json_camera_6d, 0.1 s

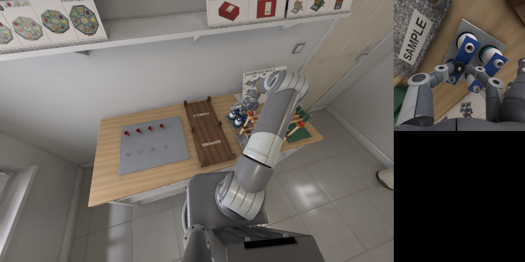R 389 -127 1053, -1 54 84, -75 -56 35, 22, tips 0 -24 175, 30 123 158, 0 21 177, -30 125 156. Base. Head -5 57. Camera 924, 0 -54 -84
{"arm": {"position": [0.389, -0.127, 1.053], "rotation": [-0.661, 0.628, -0.411, -0.751, -0.557, 0.355], "gripper": 0.022, "thumb": [0.000, -0.024, 0.175], "index": [0.030, 0.123, 0.158], "middle": [0.000, 0.021, 0.177], "ring": [-0.030, 0.125, 0.156]}, "base": [0.000, 0.000, 0.000], "head": [-0.081, 0.997]}

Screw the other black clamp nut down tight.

{"arm": {"position": [0.389, -0.128, 1.052], "rotation": [-0.660, 0.629, -0.411, -0.751, -0.556, 0.356], "gripper": 0.007, "thumb": [0.000, 0.004, 0.163], "index": [0.030, 0.125, 0.156], "middle": [0.000, -0.018, 0.156], "ring": [-0.030, 0.126, 0.156]}, "base": [0.000, 0.000, 0.000], "head": [-0.080, 0.997]}
